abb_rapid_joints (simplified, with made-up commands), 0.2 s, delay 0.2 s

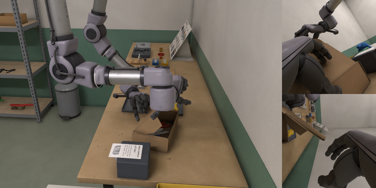R joints -2 2 98 78 -82 -135, 425 -53 1055, 59 60 -54, -51 79 34, 47, tips 15 16 124, 23 78 126, 5 78 125, -11 40 66, -27 38 59. L joints -21 -2 70 115 -62 -130, 236 -4 913, 42 -68 -60, -45 42 -79, 65, tips 15 -7 124, 24 -87 125, 5 -87 126, -11 -40 66, -27 -38 60. Torso joints 721. Base. Camera 480 -883 1468, -24 86 -44, 96 27 0
T_ROB_R: MoveAbsJ [-2.2,2.4,97.6,78.3,-81.5,-134.7], v10, fine, tool0;
T_ROB_R: g_MoveTo 47.2;
T_ROB_R: Set_thumb [15.0,15.9,124.5];
T_ROB_R: Set_index [23.3,78.1,125.7];
T_ROB_R: Set_middle [5.0,78.0,125.2];
T_ROB_R: Set_ring [-11.3,40.3,66.0];
T_ROB_R: Set_little [-27.1,37.9,59.3];
T_ROB_L: MoveAbsJ [-21.4,-1.6,70.4,115.1,-62.2,-130.3], v10, fine, tool0;
T_ROB_L: g_MoveTo 65.3;
T_ROB_L: Set_thumb [14.8,-6.6,124.3];
T_ROB_L: Set_index [24.1,-86.7,125.0];
T_ROB_L: Set_middle [5.0,-87.0,125.6];
T_ROB_L: Set_ring [-11.3,-39.9,65.6];
T_ROB_L: Set_little [-27.1,-37.8,59.7];
Set_torso [720.9];
Set_base [0.0,0.0,0.0];

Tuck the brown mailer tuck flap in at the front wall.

T_ROB_R: MoveAbsJ [-4.9,0.8,95.3,80.0,-80.2,-144.3], v60, fine, tool0;
T_ROB_R: Set_thumb [15.0,15.5,124.5];
T_ROB_R: Set_index [23.4,78.2,125.7];
T_ROB_R: Set_middle [5.0,77.7,125.1];
T_ROB_R: Set_ring [-11.4,40.4,65.6];
T_ROB_R: Set_little [-27.4,37.8,59.4];
T_ROB_L: MoveAbsJ [-21.5,-1.6,70.5,115.0,-62.2,-130.3], v10, fine, tool0;
T_ROB_L: g_MoveTo 64.6;
T_ROB_L: Set_thumb [15.0,-6.4,124.3];
T_ROB_L: Set_index [24.7,-87.4,125.3];
T_ROB_L: Set_middle [5.0,-86.5,125.6];
T_ROB_L: Set_ring [-11.5,-40.1,65.4];
T_ROB_L: Set_little [-27.4,-37.9,59.3];
Set_base [0.0,0.2,0.0];
